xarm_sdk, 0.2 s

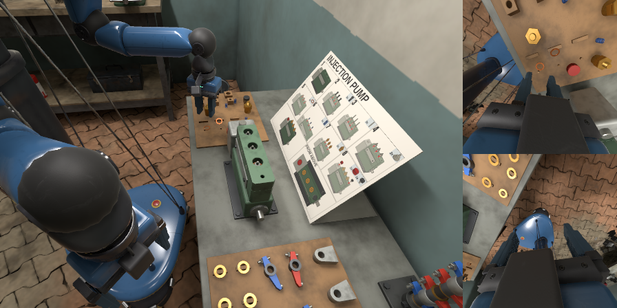R 333 -360 182, 0 0 -100, -50 -87 0, 94. L 363 171 85, -1 0 -100, 96 -29 -1, 33. Base. Camera 476 -474 590, -2 67 -74, 100 7 3
right.set_servo_cartesian([332.6, -360.1, 181.6, -179.9, 0.1, -30.0])
right.set_gripper_position(850)
left.set_servo_cartesian([363.3, 170.8, 85.4, -179.7, 0.1, 73.4])
left.set_gripper_position(295)
base.move(0.0, 0.0, 0.0)

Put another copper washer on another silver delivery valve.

right.set_servo_cartesian([332.5, -360.0, 181.9, -179.9, 0.1, -30.0])
left.set_servo_cartesian([363.3, 170.8, 80.2, -180.1, -0.2, 76.4])
base.move(-0.1, 0.1, 0.0)
